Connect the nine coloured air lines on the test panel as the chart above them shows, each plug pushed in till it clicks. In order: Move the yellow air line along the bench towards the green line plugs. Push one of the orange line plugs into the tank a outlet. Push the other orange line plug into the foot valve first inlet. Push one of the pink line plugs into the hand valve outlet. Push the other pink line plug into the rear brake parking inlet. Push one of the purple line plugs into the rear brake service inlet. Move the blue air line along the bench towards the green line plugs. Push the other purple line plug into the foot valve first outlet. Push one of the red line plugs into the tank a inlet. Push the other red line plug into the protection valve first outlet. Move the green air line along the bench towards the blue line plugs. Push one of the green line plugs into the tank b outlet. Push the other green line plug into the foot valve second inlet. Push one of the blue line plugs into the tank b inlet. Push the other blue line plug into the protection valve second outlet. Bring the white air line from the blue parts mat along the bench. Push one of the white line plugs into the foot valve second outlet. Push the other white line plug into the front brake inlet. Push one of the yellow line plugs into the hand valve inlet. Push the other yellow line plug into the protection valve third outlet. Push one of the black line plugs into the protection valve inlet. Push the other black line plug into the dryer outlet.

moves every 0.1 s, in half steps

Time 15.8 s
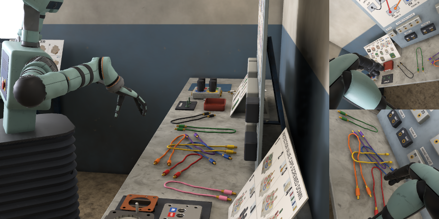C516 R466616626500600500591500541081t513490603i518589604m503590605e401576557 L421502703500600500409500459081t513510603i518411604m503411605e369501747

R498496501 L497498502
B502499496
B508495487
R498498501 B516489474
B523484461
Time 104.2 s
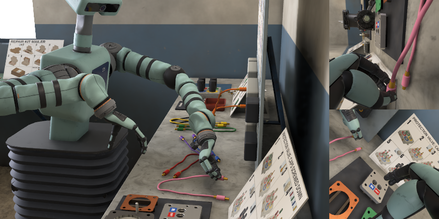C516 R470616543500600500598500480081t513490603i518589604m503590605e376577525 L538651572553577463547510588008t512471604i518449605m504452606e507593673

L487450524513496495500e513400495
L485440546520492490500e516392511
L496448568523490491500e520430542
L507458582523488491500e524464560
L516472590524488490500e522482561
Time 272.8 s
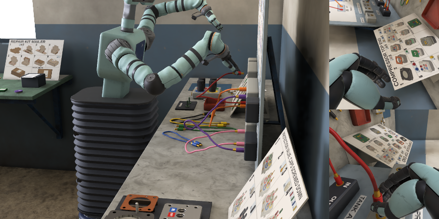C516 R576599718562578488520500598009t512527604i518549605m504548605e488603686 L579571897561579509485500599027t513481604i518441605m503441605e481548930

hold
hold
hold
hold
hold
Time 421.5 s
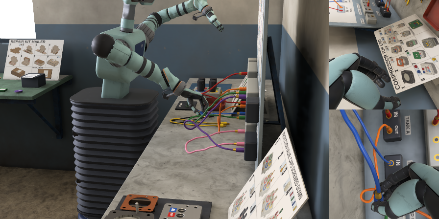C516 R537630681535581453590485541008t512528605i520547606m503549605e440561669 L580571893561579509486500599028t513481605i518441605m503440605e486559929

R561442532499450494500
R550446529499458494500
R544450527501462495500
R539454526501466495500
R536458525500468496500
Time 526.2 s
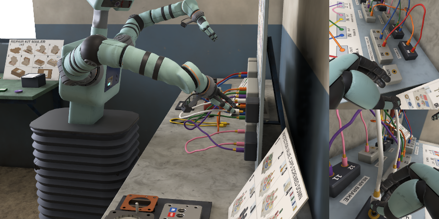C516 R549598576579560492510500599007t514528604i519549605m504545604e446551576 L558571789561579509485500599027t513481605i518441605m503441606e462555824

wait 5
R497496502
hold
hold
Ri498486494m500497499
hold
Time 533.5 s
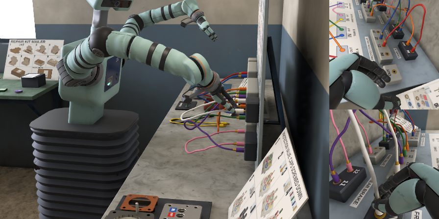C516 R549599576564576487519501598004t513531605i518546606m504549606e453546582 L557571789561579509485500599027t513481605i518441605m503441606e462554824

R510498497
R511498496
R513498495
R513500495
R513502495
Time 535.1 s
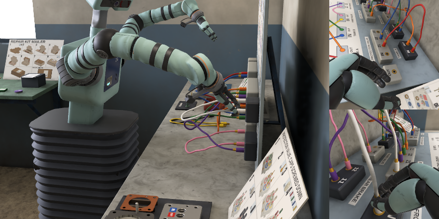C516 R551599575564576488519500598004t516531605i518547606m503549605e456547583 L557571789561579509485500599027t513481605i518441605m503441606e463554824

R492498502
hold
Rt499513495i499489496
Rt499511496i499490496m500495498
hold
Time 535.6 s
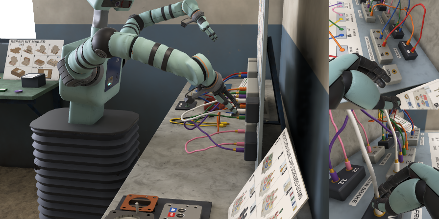C516 R551599576564576488519500598005t514531605i518547606m503549605e454546582 L558571789561579509485500599027t513481605i518441605m503441606e462555824

hold
R496496500t500512496
Rt500510497i500493498m501497499 L498504497t500497499m500501499
Rt499502499i500500499m501502500 L498514492t500492498i500503499m500503499
R493492500t499492500i500509500m500508500 L499536482t500498499i500500501m500501499
R485484498t499489500i500511499m500510500 L502564468499502498500t500493499i500504500m500502500
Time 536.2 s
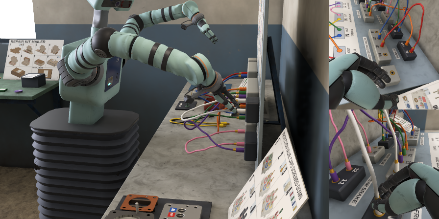C516 R550598576564576488519500598009t513529605i518550606m503551605e454546582 L558575787561579509485500599021t513476603i518442605m503443605e462555824

R470470492500502500500t499489500i500511499m500509500 L503580459497506499500t501488497i500508498m500504499
R449454488499506503500t500494500i500506500m500504500 L503586454497510499500t500503501i501500500m500500501
R433448484500514504500i500502500 L505586453496512498500i500497501
R421454480500520504500 L505586453495514499500
R416464476502524503500e398500470 L504586451495516499500
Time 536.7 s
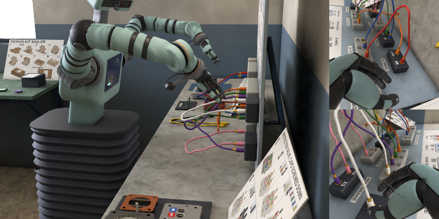C516 R536588572561577481529501596027t513519605i518559605m503559605e436540577 L560599774562579501494503600022t513477604i518443605m503443605e467555824

R413472470502526503500e395526465 L504588451495516499500
R420478471502524503500e406566456 L505584453496514500500
R437482484503518505500e438618446 L507574456497514499500
R451482487501516506500e466622458 L506570459496512498500
R461484486500516504500 L507576456495512499500
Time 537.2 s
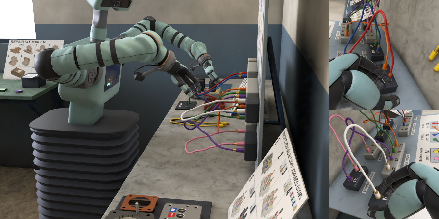C516 R517582565555579471547500588027t513519605i518559605m503559605e414562565 L562622761562578490508507599023t513479604i518443606m503443606e481557820

R472484491501510502500 L507582454496514500500
R485490498 L506584455496516500500
R493494500498502501500 L506584455495516499500
L507578461496514498500
L506566471497512499500
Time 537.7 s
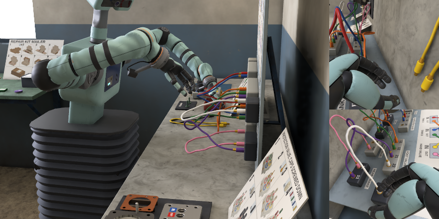C516 R514581564552579468551500586027t513519605i518559605m503559605e412567564 L565646749560577478522511597023t513479604i518443606m503443606e496571813

L501546483497508499500
L500528493
L499512498
R497498502
hold
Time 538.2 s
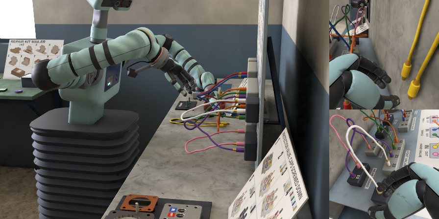C516 R514581564552579468551500586027t513519605i518559605m503559605e412567564 L565654746559577475525512596023t513479604i518443606m503443606e499578811

hold
L501512509500502500500
L502528515
L501532513
L500528507500502500500
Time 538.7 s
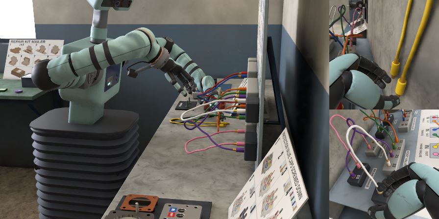C516 R514581564552579468551500586027t513519605i518559605m503559605e412567564 L566660748558577474527513596023t513479604i518443606m503443606e500582811

L497520499
L497510495
L497506495
L495506496
L497506499
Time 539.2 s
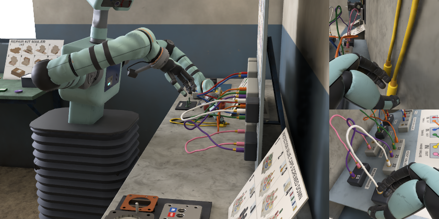C516 R514581564552579468551500586027t513519605i518559605m503559605e412567564 L566663747558577473527512595023t513479604i518443606m503443606e501585810

L498504501
L498502501
hold
hold
Lt501497500i500504500m500503500
Lt501495500i500506500m500506500
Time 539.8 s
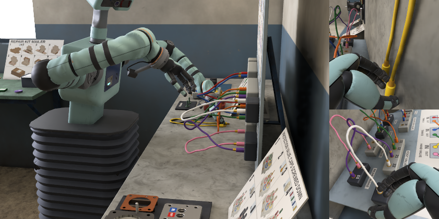C516 R514581564552579468551500586027t513519605i518559605m503559605e412567564 L565664747558577474527512595021t512478604i518444606m503444606e501586810

L500498500t501495500i500506500
Lt501495500i500507499m500506499
Lt501496500i500507499m500506499
Lt500498500i500503500m500505500
Lt500501500i500501500m500505500
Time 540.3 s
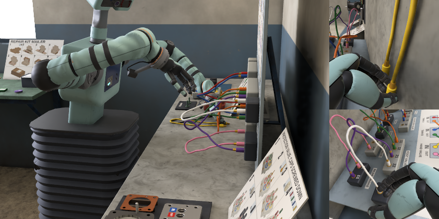C516 R514581564552579468551500586027t513519605i518559605m503559605e412567564 L566664747558577473527512595011t512474605i518450606m503452605e501586810

Lt501494499i500504499m500500499
Lt502487496i500509497m500501498
Lt502480493i499513495m500503498
Lt502481493m501505498
Lt502481493i499514494m501506497
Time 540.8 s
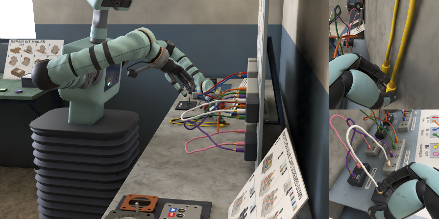C516 R514581564552579468551500586027t513519605i518559605m503559605e412567564 L566664747558577473527512595008t512472604i517450606m504452605e501586810

L498496501t502485495i500513495m501506498
Lt502488496i500511496m500505498
Lt502487496
hold
Li499510496
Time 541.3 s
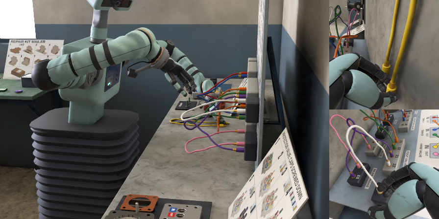C516 R514581564552579468551500586027t513519605i518559605m503559605e412567564 L566664747558577473527512595008t512472604i518451606m504452605e501585810

L498494501
L497478502
L490458503
L471440506500504500500
L450434509500510500500t503485495i499511496
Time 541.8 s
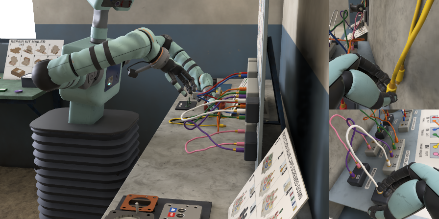C516 R514581564552579468551500586027t513519605i518559605m503559605e412567564 L561654748558577473529512595008t512473604i518451605m504452605e498579813

L429444510500514500500t503483495i499512496m500505498
L416456508500516500500t503482493i499513495
L415464506498524501500t503481493i499514494m500506497
L419468504499532503500
L424470497499536503500
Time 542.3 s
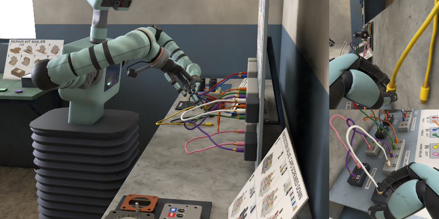C516 R514581564552579468551500586027t513519605i518559605m503559605e412567564 L539644749551577461548512587008t513472604i516450606m503452605e486567820

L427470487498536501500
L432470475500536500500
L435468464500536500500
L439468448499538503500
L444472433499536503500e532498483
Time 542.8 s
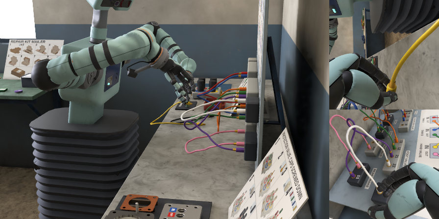C516 R513581564552579468551500586027t513519605i518559605m503559605e412567564 L521636738535577447574512566008t513472604i516450606m503453605e483563820

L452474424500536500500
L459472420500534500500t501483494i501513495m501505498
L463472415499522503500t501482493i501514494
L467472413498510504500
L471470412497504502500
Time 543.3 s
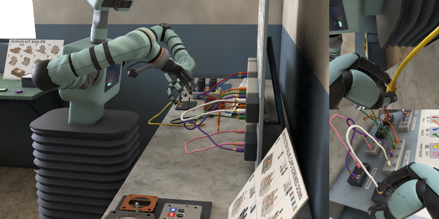C516 R514581564552579468551500586027t513519605i518559605m503559605e412567564 L512630717523577441586513550008t512472604i519451605m503452605e497565812

R497496502 L476470412497502502500t503481493i498513495m500506497
L482470411498502504500
L484470410
L484472410497494502500e553478424
L485472409495484503500e546472424
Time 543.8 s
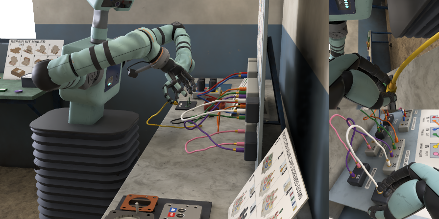C516 R514581564552579468551500586027t513519605i518559605m503559605e412567564 L507622689521577440585516551008t511472604i517451606m503452605e513562794

L492472407496478505500
L501476411494474506500
L519478422493472504500
L531484435493470504500
L542490449493466504500
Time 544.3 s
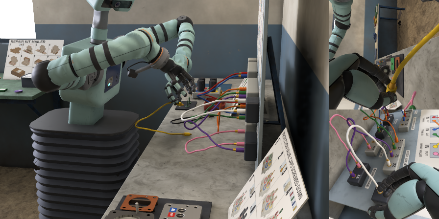C516 R514581563552579468551500586027t513519605i518559605m503559605e412567564 L510617668531576443571522567008t511472604i517451606m503452605e521553772

L549494461493464504500
L556500469493464504500
L563506472493464504500
L571514474492464502500
L577522477494466501500
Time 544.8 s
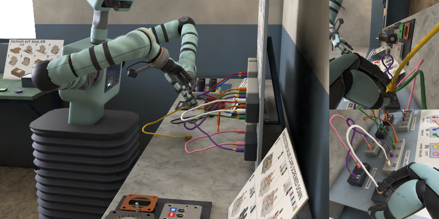C516 R514581563552579468551500586027t513519605i518559605m503559605e412567564 L529619658546574452542529586008t511472604i517451606m503452605e523553762

L579530476496468500500
L578538475500468500500e510528450
L577540473508474498500e504514432
L575540469513482495500e500510426
L570534473511486496500e498512434
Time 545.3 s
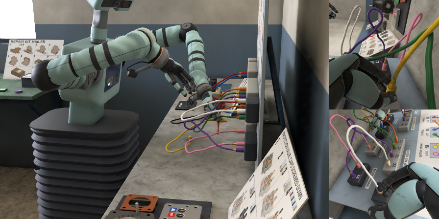C516 R514581563552579468551500586027t513519605i518559605m503559605e412567564 L550631650556576467523524594008t511472604i517451606m503452605e525559747

L565524480509488495500t504481493
L555516491
L540510497
L522504501500498500500
L507500503t504484495i500512496m501505498
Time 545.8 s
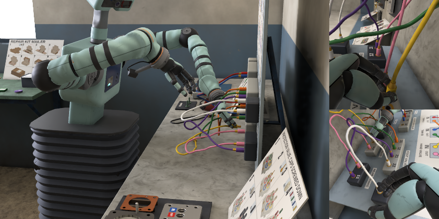C516 R514581564552579468551500586027t513519605i518559605m503559605e412567564 L561635647558576472519521596008t512472604i517451606m503452605e525563740

Lt503487496i500510496m501504498
hold
Li499511496
hold
hold
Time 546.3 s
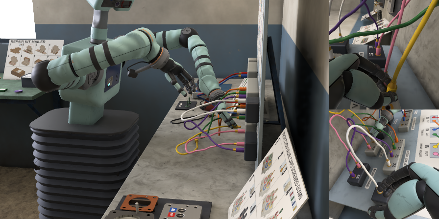C516 R514581563552579468551500586027t513519605i518559605m503559605e412567564 L561635647559576472519521596008t513472605i519451606m504452605e525563740

L500496504
hold
hold
hold
hold
L507496500501498502500
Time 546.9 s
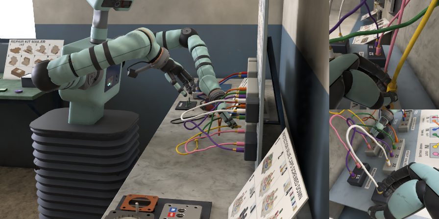C516 R514581563552579468551500586027t513519605i518559605m503559605e412567564 L561635648559576472519521596008t513472605i519451606m504452605e525563740

L515496498499494503500
L515494498
L511496498
L507496500
L508496502
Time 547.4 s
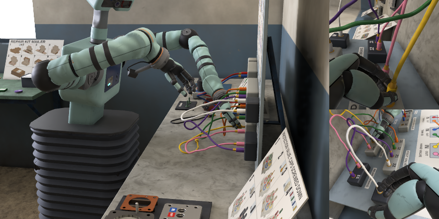C516 R514581563552579468551500586027t513519605i518559605m503559605e412567564 L565634647558577473516521596008t513472605i519451606m504452605e525564739

hold
Lt502486495
L501498502t502484494i498513495m500505498
Lt503482493i498514494
Lt503481493m500506497
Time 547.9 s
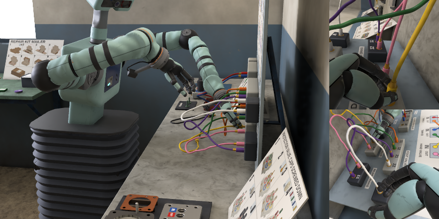C516 R514581563552579468551500586027t513519605i518559605m503559605e412567564 L566634647559576473516521596008t513472604i518451606m504452605e525565739

hold
hold
L504498502t503478491i499517493m500507497
L507498500t505467482i498524487m501511494
L510498501t505464480i498526486m501512494
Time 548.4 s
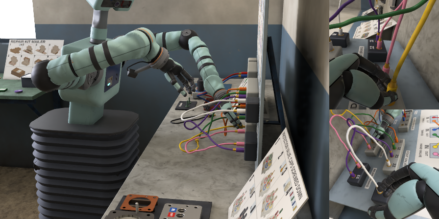C516 R513581564553579468551500586027t513519605i518559605m503559605e412567564 L566634646558577473516521596007t513472604i519451606m504452605e525565739

L513498502i497527485m500513494
L514498501m499514493
L513498502
L514500503
L516500504
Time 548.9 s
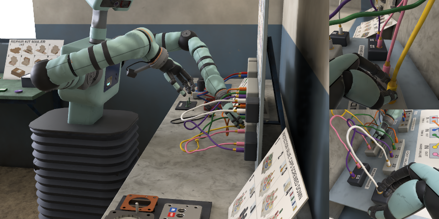C516 R513581564553579468551500586027t513519605i518559605m503559605e412567564 L567634646558577473517521596006t514471604i518451606m500454604e525566738

L516502504
L517502506
L517502506t504464479i498527485m504511494
L518502508
hold
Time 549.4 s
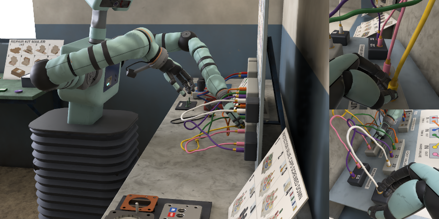C516 R513581563553579468551500586027t513519605i518559605m503559605e412567564 L569634647558576473517522596007t515470604i518450606m504451605e525567739

Li498527486m501514493
Lt504465480m500515492
hold
Lt504466480m496517490
hold
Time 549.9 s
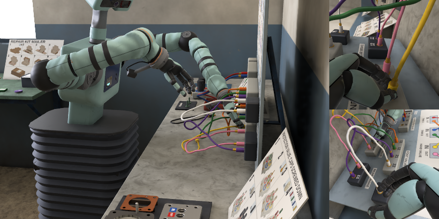C516 R513581563553579468551500586027t513519605i518559605m503559605e412567564 L569634647558577473517522596007t514470604i518450606m507450606e525567739

hold
L507500503
L504498502t506466480i498527485m501515492
L500498500
L499496498
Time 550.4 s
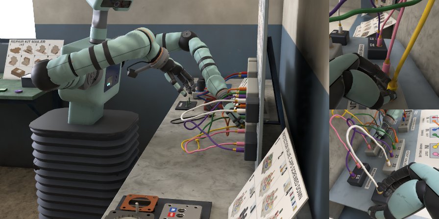C516 R514581564552579468551500586027t513519605i518559605m503559605e412567564 L568634646558577473517521596006t513470604i518450606m501453604e525567739

Lt507465479m503511495
L498498501
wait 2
Lt503481492i499514494m502505498
Lt499500500i499500500m499500500
Lt500501500i500499500m500499500
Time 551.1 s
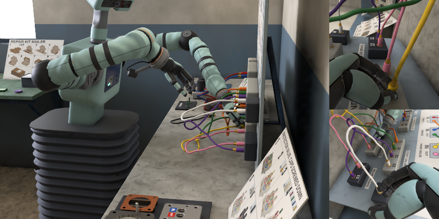C516 R514581564552579468551500586027t513519605i518559605m503559605e412567564 L568634646559576473516521596008t514472604i518449606m501453604e525566738

Lt500501500i499499500m499498500
Lt500501499i500498499m500497500
Lt501502499i500498499m499496500
Lt500507500i500492500m500490501
Lt500514500i500488500m500486501
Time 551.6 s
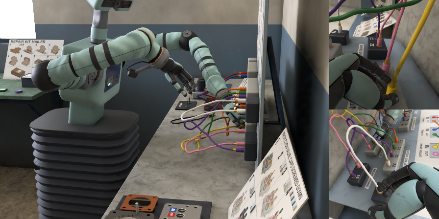C516 R514581563552579468551500586027t513519605i518559605m503559605e412567564 L568635646558577473516521596016t513475604i518446605m501449604e525566738

Lt499511501m502484501
Lt500506501i500495500m502486501
Lm503490501
Lt500499500m503494500
L484496505502502499500m502499500
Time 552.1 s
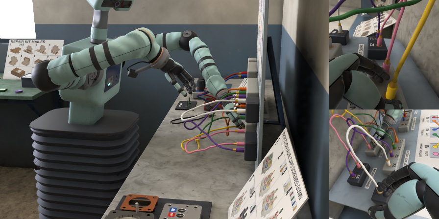C516 R514581563552579468551500586027t513519605i518559605m503559605e412567564 L568635646559576473516521596040t513485605i518436606m504430605e525566738

L457498509501504497500m500505500
L444496512499506498500m499506500
L452492512500504500500m499505500
L453484514498502501500
L446476518497504502500e497472518
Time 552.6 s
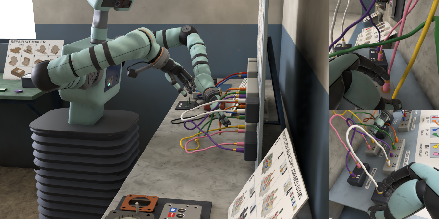C516 R514581563552579468551500586027t513519605i518559605m503559605e412567564 L555632649558575470520522595036t513485604i518436606m504436605e525561742

L434468525490508503500e500482539
L427460534486512504500e503494563
L425456538489518504500e500494567
L425454535492526502500e496490560
L442466523497522502500
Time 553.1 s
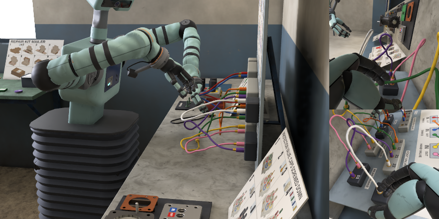C516 R514581564553579468551500586027t513519605i518559605m503559605e412567564 L536623656552574456532531590036t513485604i518436606m504436605e524556757

L471484510500512500500
L492494502500504500500
hold
L499496503
L499498505500496500500t500496500i500505499m500505500
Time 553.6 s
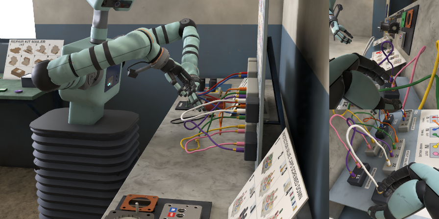C516 R514581563552579468551500586027t513519605i518559605m503559605e412567564 L533621657549574454536531588036t513485604i518436606m504436605e524555760

L497504507502488499500t500491499i499508499m500503500
L495512512503474501500t500499500i500503500m500501500
L497522518503456501500t500496500i500503500m500502500
L498526524504446500500t501483495i500511497m500507498
L498528532507442500500t500497500i500502500m500501500e500500449
